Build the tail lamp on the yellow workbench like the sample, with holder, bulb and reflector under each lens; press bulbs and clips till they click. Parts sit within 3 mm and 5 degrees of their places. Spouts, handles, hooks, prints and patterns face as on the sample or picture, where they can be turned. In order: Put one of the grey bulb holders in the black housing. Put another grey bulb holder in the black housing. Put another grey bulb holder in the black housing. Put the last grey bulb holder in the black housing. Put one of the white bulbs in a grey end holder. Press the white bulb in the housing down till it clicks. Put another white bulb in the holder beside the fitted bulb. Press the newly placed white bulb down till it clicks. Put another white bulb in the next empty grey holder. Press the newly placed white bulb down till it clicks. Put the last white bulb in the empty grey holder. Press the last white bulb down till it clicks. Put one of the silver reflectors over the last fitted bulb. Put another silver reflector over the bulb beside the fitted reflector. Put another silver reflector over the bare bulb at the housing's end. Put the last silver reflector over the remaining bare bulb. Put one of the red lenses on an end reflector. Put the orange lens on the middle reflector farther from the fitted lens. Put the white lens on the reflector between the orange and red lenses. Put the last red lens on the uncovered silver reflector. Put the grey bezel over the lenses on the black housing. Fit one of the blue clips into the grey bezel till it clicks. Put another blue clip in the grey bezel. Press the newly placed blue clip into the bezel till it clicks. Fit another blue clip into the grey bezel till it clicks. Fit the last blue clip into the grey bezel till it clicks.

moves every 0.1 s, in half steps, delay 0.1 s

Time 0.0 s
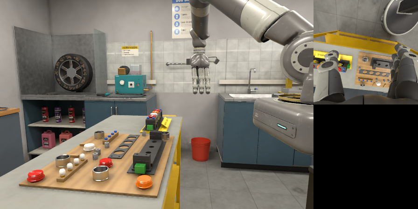C509 R554522532500600500497500400152t500408676i530590678m500590678r470590678e542429437

hold
B500500498
B500500492
B500500484
B500500476
R502500501 B500500469
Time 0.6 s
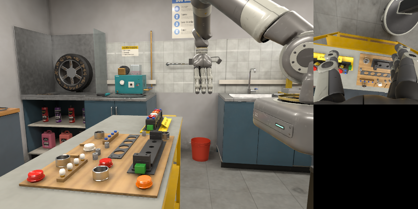C509 R558522533500600500494500400152t500408676i530590678m500590678r470590678e543429438

B500500462
R502500501 B500500455
B500500449
R503500499 B500500443
B500500438
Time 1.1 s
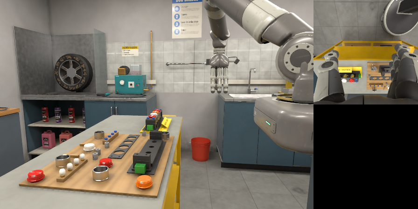C509 R585522540500600500477500403152t500408676i530590678m500590678r470590678e552429448

B500500433
B500500429
B500500425
B500500422
B500500421
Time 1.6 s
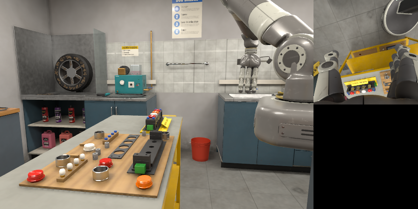C509 R628522540500600500451500413152t500408676i530590678m500590678r470590678e571429461

R503500499 B500500420
B500500419
B500500419
B500500420
B500500421
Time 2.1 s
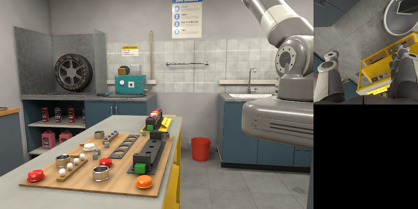C509 R675522527500600500427500432152t500408676i530590678m500590678r470590678e597429469

B500500424
B500500427
B500500431
R497498501 B500500435
B500500441
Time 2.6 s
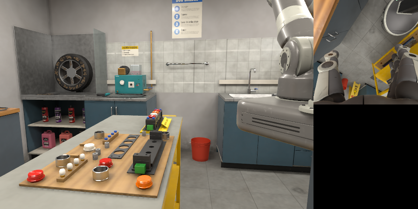C509 R710522505500600500412500453152t500408676i530590678m500590678r470590678e621429469

B500500447
B500500453
B500500459
R499500502 B500500466
B500500473
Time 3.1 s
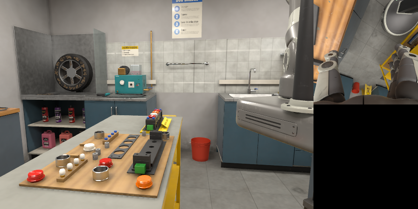C509 R731522483500600500404500471152t500408676i530590678m500590678r470590678e637429464

B500500481
B500500489
R497500501 B501500497
B509500509
B523501526
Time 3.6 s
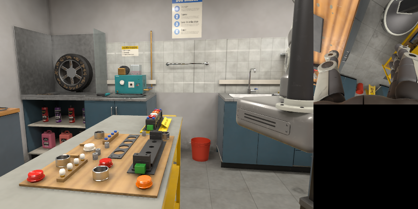C509 R737522475500600500403500477152t500408676i530590678m500590678r470590678e642429463

R496500509 B537501543
B548502553
B555503561
B557503564
R497500501 B554503560
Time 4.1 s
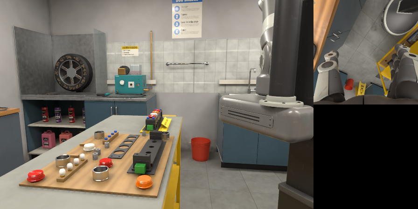C509 R714522516500600500408500462152t500408676i530590678m500590678r470590678e622429487

B548503553
B538502542
R503498495 B525501526
R505498494 B510501510
R508498493
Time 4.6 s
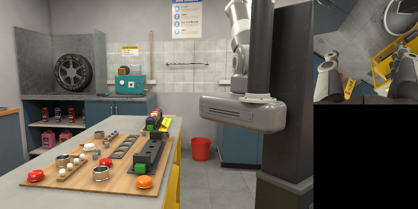C509 R680522556500600499416500446152t500408676i530590678m500590678r470590678e596429511

hold
hold
hold
hold
hold
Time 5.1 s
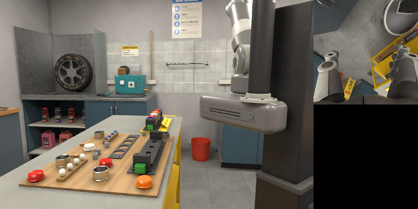C509 R680522556500600500416500445152t500408676i530590678m500590678r470590678e596429511

hold
hold
Ri500502499r500502499
Ri500511495r500511495
Ri500517491r500517491
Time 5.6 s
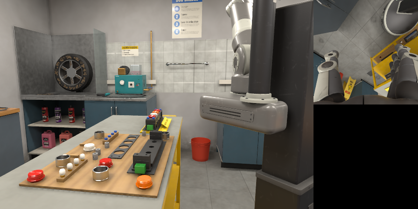C509 R681522555500600500416500445152t500408676i530591678m500590678r470591678e596429511

Ri500523487r500523487
Ri500521487r500521487
Ri500518487r500518487
Ri500511491r500511491
hold
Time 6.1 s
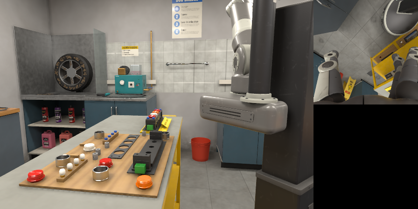C509 R681522555500600500416500445152t500407676i530622660m500590678r470622660e596429511

Ri500504496r500504496
R494500499500496500500t500509500i500503497m500492500r500503497
R483500499500486500500t500512500m500488500
R457498498500468500500t500511500m500489500
R426498498500444500500t500509499m500490499
R402500496500426500500t500508499m500489499
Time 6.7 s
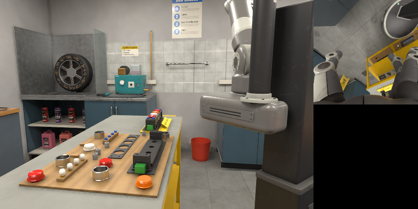C509 R674522555500600500428500431135t500419676i530621660m500578679r470621660e593426509

R393498497498420499500t500507499m500489499
R393498497497418501500t500506500m500488500
R393500497497418501500t500507500m500487500
R393500497497418501500t500508500m500487500
R392500496497418501500t500509500m500487500
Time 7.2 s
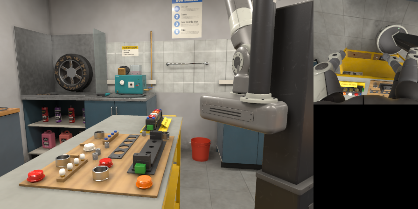C509 R648522554501600500491500400110t500428676i530621660m500561678r470621660e581412493

R392500496499418502500t500509500m500487500
R393500497499420502500t500509500m500488500
R393498497498420499500t500509500m500488500
R393500498498418499500t500510500m500488500
R393500497499418502500t500510500m500488500
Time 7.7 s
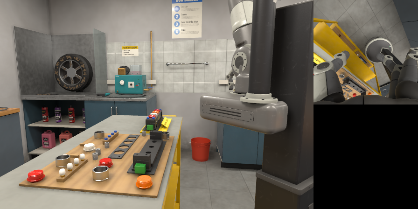C509 R614522553502600499571498430077t500441676i530621660m500541678r470621660e576404478

R393500497499418502500t500510500m500488500
R393500497500418500500t500511500m500495500
R393500497500420500500t500512500m500496500
R393500497498420499500t500512500m500496500
R394500495498418499500t500512500
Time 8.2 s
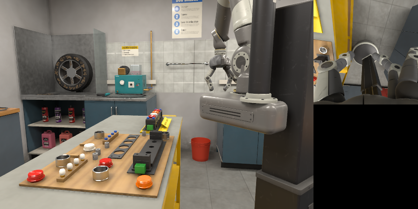C509 R588522553503600501600497495052t500454676i530621660m500530678r470621660e574401469

R393500497500418500500t500512499m500498500
R393500497499418502500t500504499i500503497m500494499r500503497
R392498496499418502500t500517495i500501499m500474490r500501499
R393500497500418500500t500505500i500504497m500501500r500504497
R394500495502418501500
